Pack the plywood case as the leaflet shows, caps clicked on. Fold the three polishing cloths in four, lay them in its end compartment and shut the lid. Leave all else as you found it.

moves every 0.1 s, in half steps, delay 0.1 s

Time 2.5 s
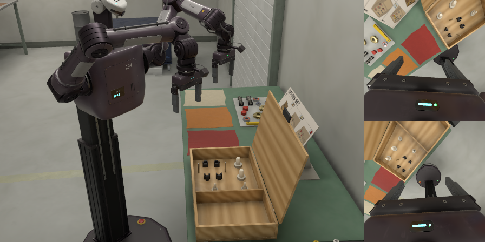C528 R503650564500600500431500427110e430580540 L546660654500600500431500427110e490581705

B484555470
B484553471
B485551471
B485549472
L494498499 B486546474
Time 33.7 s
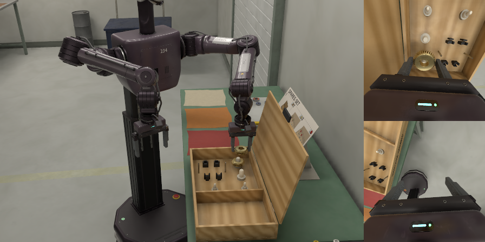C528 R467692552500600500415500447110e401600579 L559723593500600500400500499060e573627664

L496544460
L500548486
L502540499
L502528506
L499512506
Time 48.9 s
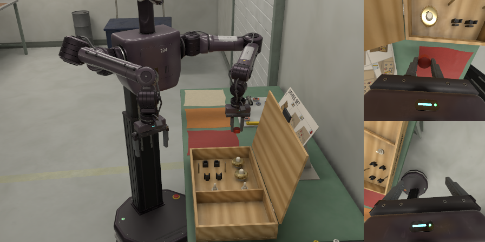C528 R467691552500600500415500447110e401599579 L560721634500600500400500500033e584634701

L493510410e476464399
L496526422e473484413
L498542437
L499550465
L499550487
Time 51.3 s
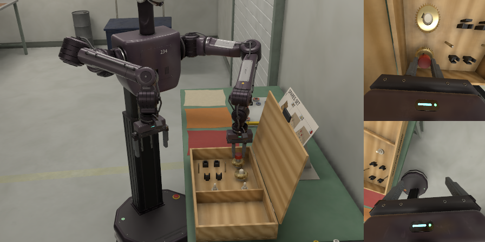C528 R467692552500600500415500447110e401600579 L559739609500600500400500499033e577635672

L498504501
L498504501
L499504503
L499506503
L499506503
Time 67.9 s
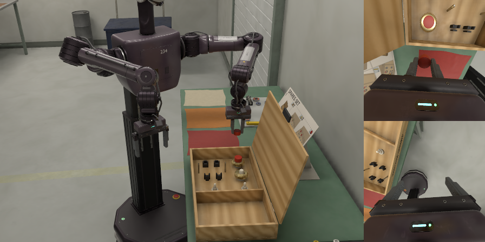C528 R467692552500600500415500448110e401600579 L560721630500600500400500499032e584632696

L496502403e472480407
L497504405
L498502404
L497504405
L496518415
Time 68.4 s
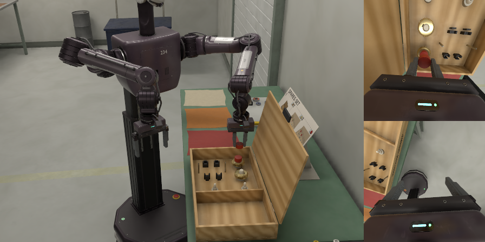C528 R467691552500600500415500447110e401600580 L559722602500600501400500499032e575627670

L498534430
L500546455
L500552481
L501546497
L502532503e489516486
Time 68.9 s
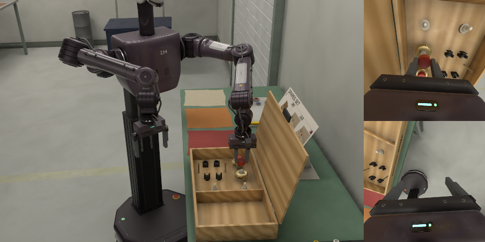C528 R467692551500600500415500448110e400600580 L558732585500600501400500499032e565635654

L500516504
L499506503
hold
hold
hold
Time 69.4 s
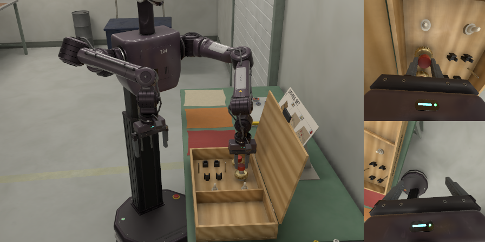C528 R467692552500600500415500448110e401600579 L559737585500600500400500499032e564637653

hold
hold
L502498506
hold
L500498504
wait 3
L499500503
L499502503
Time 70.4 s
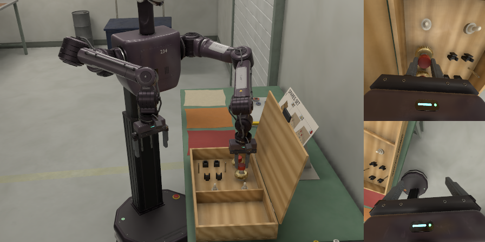C528 R467692552500600500415500447110e401600579 L559737585500600500400500499032e565636653

L499504503
L499504503
L499504503
L500506504
L500506504
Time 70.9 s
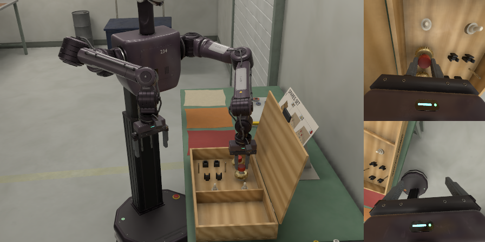C528 R467692552500600500415500447110e401600579 L559738585500600500400500499032e564637653

L501506502
L499506503
L499506503
L499506506
L499506506
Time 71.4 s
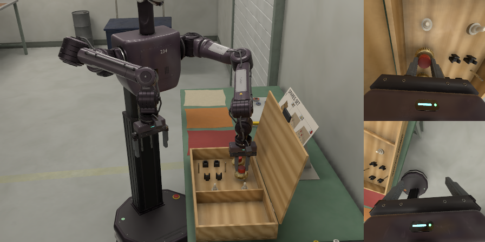C528 R467692552500600500415500448110e401600579 L559740585500600500400500499032e564638653

L499504506
L499504506
L499506506
L498506504
L499498503500500500500
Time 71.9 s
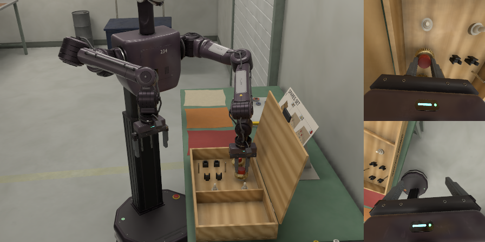C528 R467692552500600500415500448110e401600579 L559742585500600500400500499032e564639653

hold
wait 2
L499498506
hold
hold
L499504506
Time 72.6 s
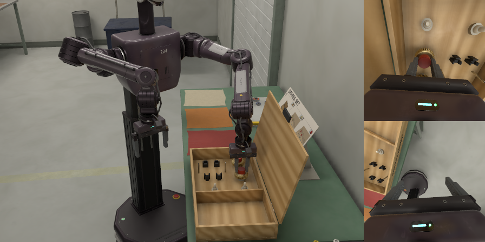C528 R467692552500600500415500447110e401600579 L559742585500600500400500499032e564639653

L499508506
L499514506
L499518506
L499522506
hold
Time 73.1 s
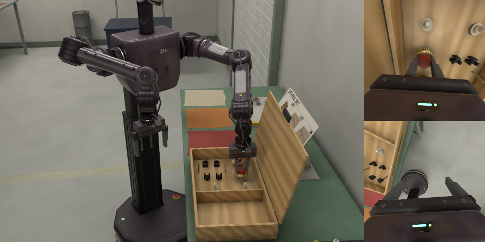C528 R467691552500600500415500447110e401600579 L559742585500600499400500499032e563640652

L499524506
hold
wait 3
L499518506
L499514506
L497508507
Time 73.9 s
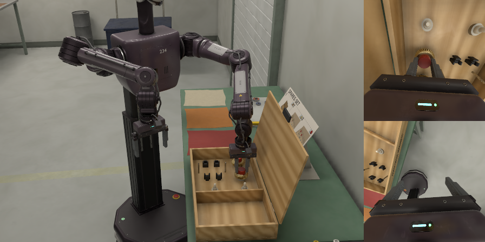C528 R467692552500600500415500447110e401600579 L560742585500600499400500499032e563640652

L497504507
L499500506
L499498506
hold
hold
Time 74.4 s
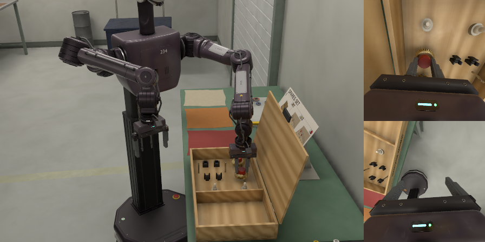C528 R467692551500600500415500448110e401600579 L560742585500600499400500499032e564640653

L499494506
L499492506
hold
hold
L499496506500500500500
hold
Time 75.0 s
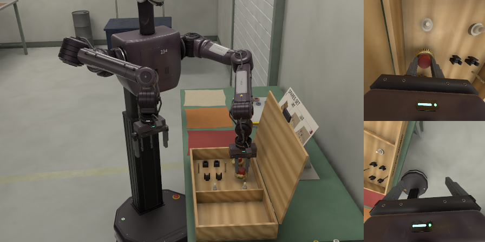C528 R467692551500600500415500448110e400600579 L560742585500600499400500499032e564640653

hold
hold
L499496506500500500525
hold
hold
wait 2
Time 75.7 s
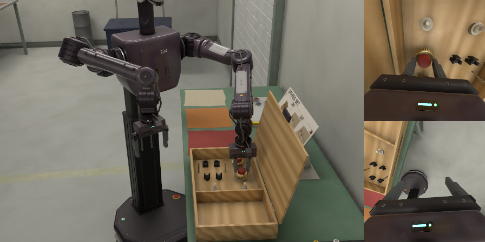C528 R467692552500600500415500447110e400600579 L559742586500600499400500499049e564640653

L500500500
hold
hold
hold
L499480506
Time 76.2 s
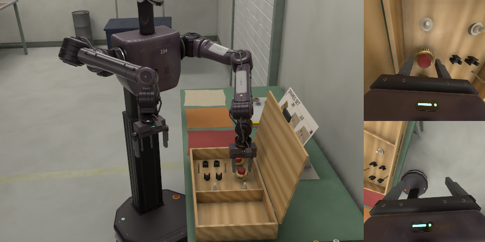C528 R467692552500600500415500447110e401600579 L559742585500600499400500499057e564640653

L499462506
L500448504502500499500
L499438510
L499430532e522460527
L500434557e533448545
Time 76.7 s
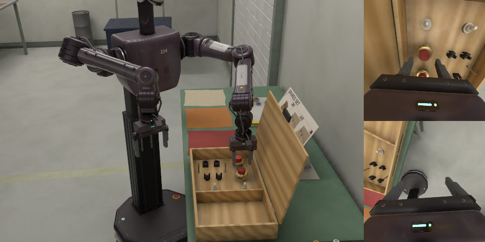C528 R467692552500600500415500448110e401600579 L559731586501600500400501499057e566634655

L501456580e537456559
L499478593
L500492602
L501492599
L500494597
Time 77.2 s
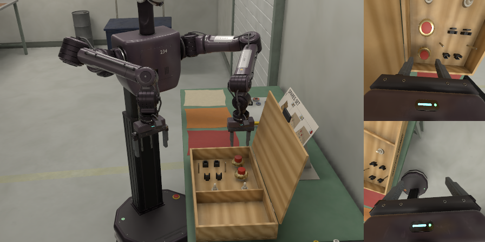C528 R467691552500600500415500447110e401600579 L559721608501600500400501499057e577625674

L501496599e522498580
L505496598e517498584
L510496598
L514496597
L518496595
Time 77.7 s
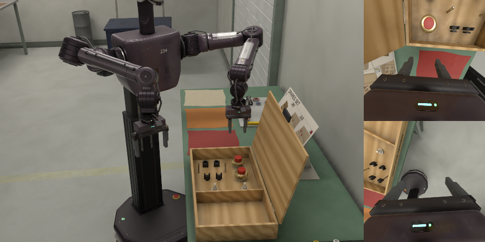C528 R467692552500600500415500448110e401600579 L561720635501600500400501499057e583626700

L525498595
L528498593
L530498592
L530500592
L529500591
